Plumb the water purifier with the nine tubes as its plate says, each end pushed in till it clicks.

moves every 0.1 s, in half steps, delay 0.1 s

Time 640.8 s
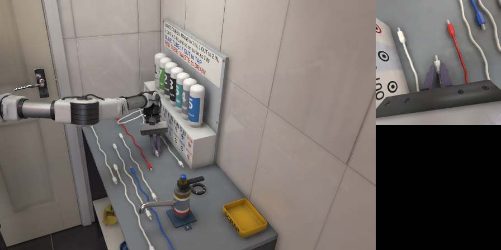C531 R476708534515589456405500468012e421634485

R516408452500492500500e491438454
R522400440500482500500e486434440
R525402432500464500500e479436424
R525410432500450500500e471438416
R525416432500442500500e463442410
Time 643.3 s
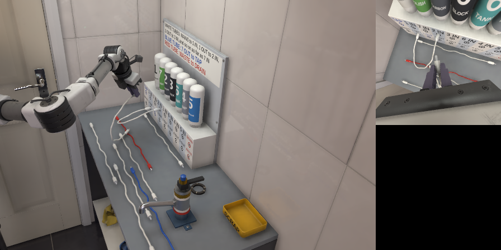C531 R450656564523589540587500450012e411619454

R451510599500438500500e529520574
R453508599500438500500e528520582
R452508601500442500500e525522592
R456506603500460500500e519512591
R459500605501482498500e513498595
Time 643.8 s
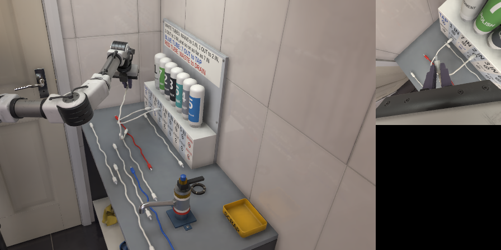C531 R438658589500589546600500500012e419625473

R468490609501516498500e505476597
R481484610500542500500e496458598
R506486600500554500500e489456597
R528500582500554500500e487470584
R537540562503556499500e490492568
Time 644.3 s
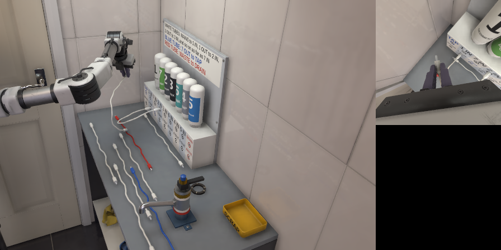C531 R434656616510589544597500477012e419619498

R536582546501560498500e492512558
R529610532501562498500e495526553
R525620521500562500500e494534550
R522620515500562500500e491540551
R519620511500560500500e488546558
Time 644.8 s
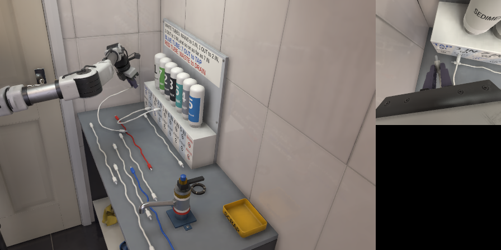C531 R442681626533589532570500428012e416624517

R515606511500550500500e486544553
R512590508500538500500
R509560504501524498500
R504538502501514498500
R502516501500506500500
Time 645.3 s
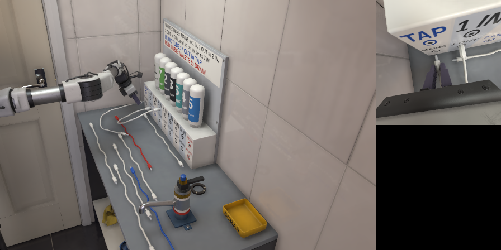C531 R444700628542588521546500411012e414633526

hold
hold
hold
hold
hold
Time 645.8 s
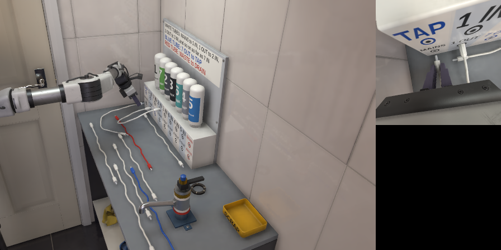C531 R444702628542588521545500410012e413634527

R505500503
R512500503
R514500507
R516500508
R518500509
R522500510
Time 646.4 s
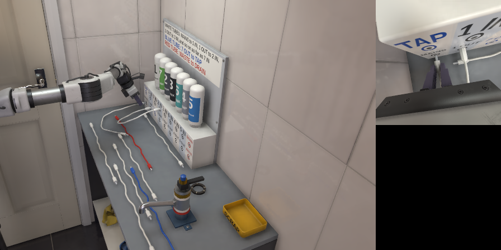C531 R447702629542589521545500411012e413635529

R525502512501500498500
R530502512502500496500
R532502513503500495500
R533502514e495498511
hold
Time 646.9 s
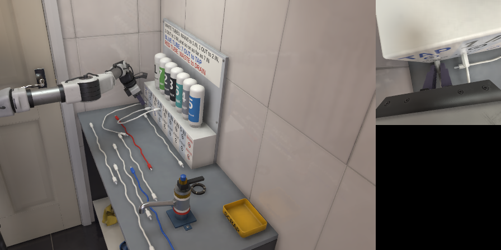C531 R450701631541589520545499410012e411636532

hold
R519502507
R512502503
R503502499504500497500
R497502496
